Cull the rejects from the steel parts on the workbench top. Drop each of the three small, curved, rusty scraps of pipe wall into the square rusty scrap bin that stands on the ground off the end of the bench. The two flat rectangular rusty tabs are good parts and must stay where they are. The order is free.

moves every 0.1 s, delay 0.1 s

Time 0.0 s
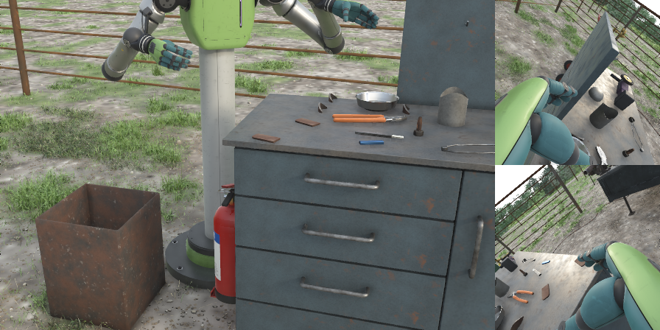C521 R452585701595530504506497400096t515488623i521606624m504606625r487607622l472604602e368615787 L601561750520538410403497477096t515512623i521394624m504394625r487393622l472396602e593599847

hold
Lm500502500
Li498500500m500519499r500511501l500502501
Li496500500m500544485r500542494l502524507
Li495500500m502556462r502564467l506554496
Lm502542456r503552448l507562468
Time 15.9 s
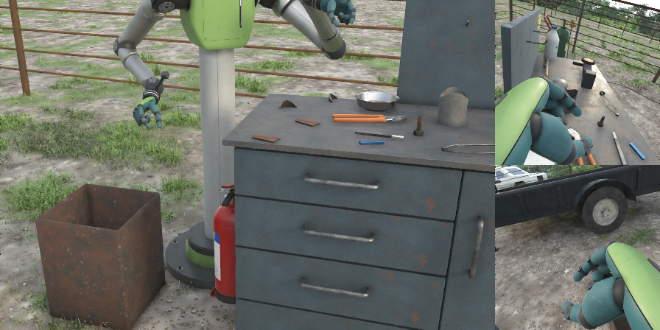C521 R421648720548563438433480428019t515523625i515570626m507543574r490540566l478539559e366602832 L580558714506557418402521507018t515477624i515430625m507457574r490460566l479461559e588597806

R545473492500488500500
R547474493500488499500e495513466
R548476494500489499500
R549477496500489499500
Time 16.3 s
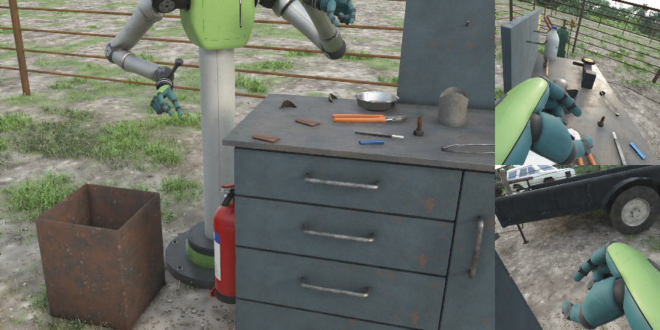C521 R441636717558562447447480418019t515523625i515570626m507543574r490540566l478539559e364608818 L580558714506557418402521507018t515477624i515430625m507457574r490460566l479461559e588597806

R549479497500488500500
R550480497500488500500e514520463
R551482499500488499500e520521465
R551484501500488499500e523520466
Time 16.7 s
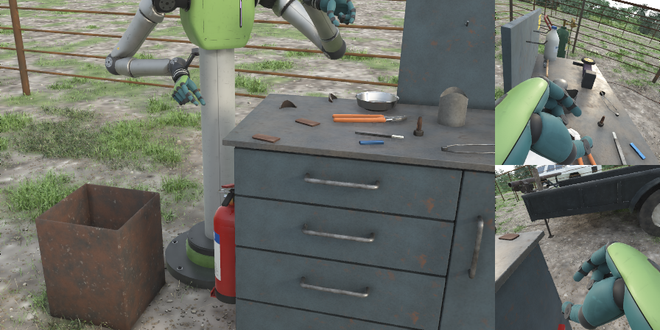C521 R463627716566562458461480410019t515523625i515570626m507543574r490540566l478539559e370616802 L580558714506557418402521507018t515477624i515430625m507457574r490460566l479461559e588597806

R553485502500487499500e527519465
R553487503500488499500e530518467
R552489505500488499500e532515470
R553491506500488500500e534513471
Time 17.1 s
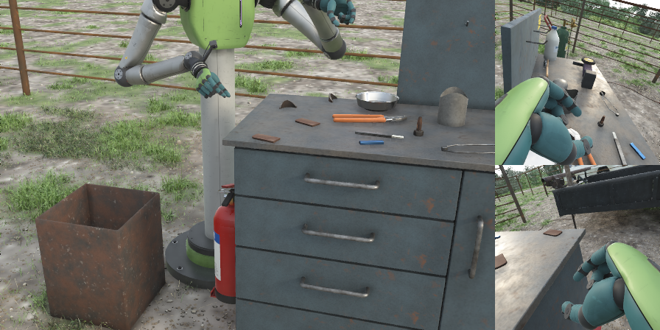C521 R487621718573561470478480404019t515523625i515570626m507543574r490540566l478539559e384625788 L580558714506557418402521507018t515477624i515430625m507457574r490460566l479461559e588597806

R552494507500488500500e535511473
R551496509500488499500e534508476
R543498509500489499500e528505482
R532500507500492500500
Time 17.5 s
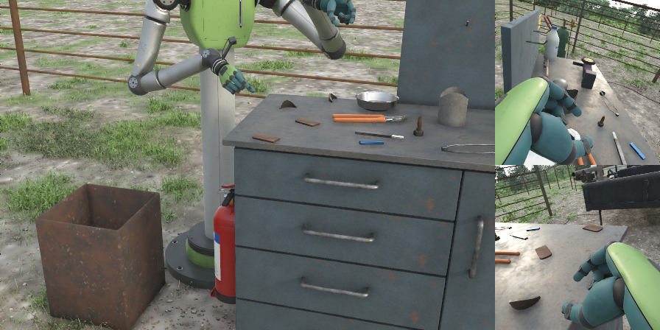C521 R509619722578561484496480402019t515523625i515570626m507543574r490540566l478539559e399628778 L580558714506557418402521507018t515477624i515430625m507457574r490460566l479461559e588597806

R516500503500496500500
hold
R500500500
hold
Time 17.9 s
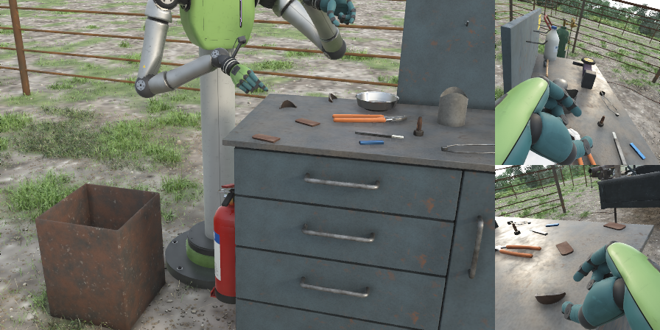C521 R516619724578561488501480402019t515523625i515570626m507543574r490540566l478539559e402629776 L580558714506557418402521507018t515477624i515430625m507457574r490460566l479461559e588597806

R502501500
R512504499
R524506497
R532510496
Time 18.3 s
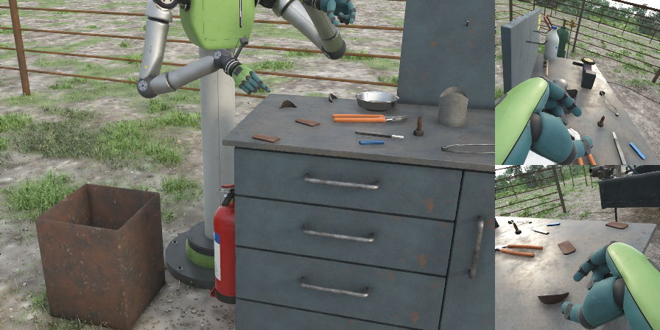C521 R521621723578561488501480402019t515523625i515570626m507543574r490540566l478539559e407630775 L580558714506557418402521507018t515477624i515430625m507457574r490460566l479461559e588597806

R533513497e524500486
R528515498e517497480
R522516498t500504500i500496500e511496483
R515515499t500505499i500496499e508498492
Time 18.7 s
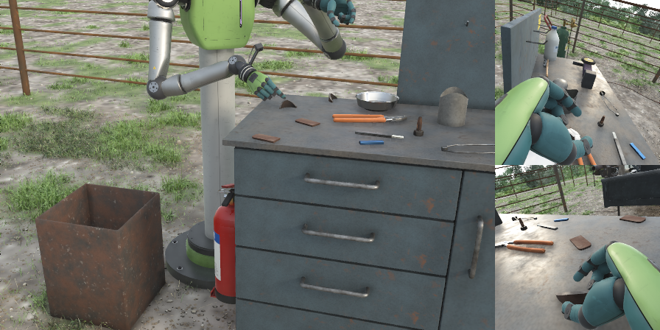C521 R533627722578561488501480402018t515524625i515570626m507543574r490540566l478539559e415629769 L580558714506557418402521507018t515477624i515430625m507457574r490460566l479461559e588597806

R508513499t501509498i501491498m500500497r500500498l501500498
R503508500t500504500i500496500m499500500r500500501l501500500
R501504500t500501500i500499500r499500500
Rt500504499i500496499m500500499r500500499l500500499
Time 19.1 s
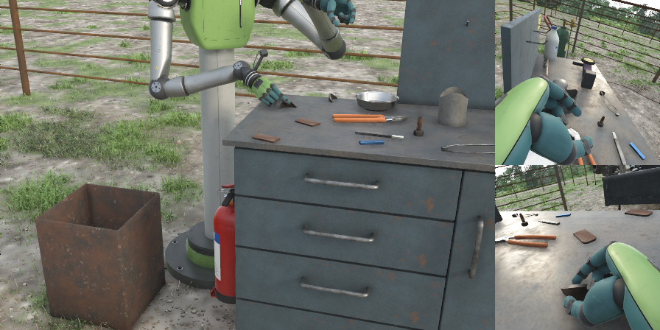C521 R536631722578561488501480402009t515530624i516564625m506543573r490540566l479539559e417629769 L580558714506557418402521507018t515477624i515430625m507457574r490460566l479461559e588597806

Rt500499500i500501500m500500501r500500501l500500501
Rt500502500i500497500m501500500r501500500l500499500
Rt499498501i499502501m500500502r500500501l500500501
Rt500503501i500498501
Ri500497501
Rt500505500i500495500
